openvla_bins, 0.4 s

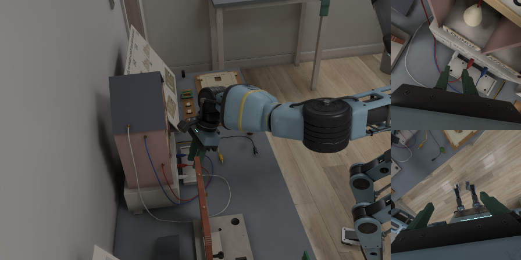R 350 -345 952, 8 78 62, 27 -61 74, 110. L -4 92 1042, -27 84 48, -40 -55 74, 29. Camera 793, -8 -78 -62

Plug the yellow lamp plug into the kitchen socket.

128 128 128 128 128 128 255 144 114 137 124 81 92 66
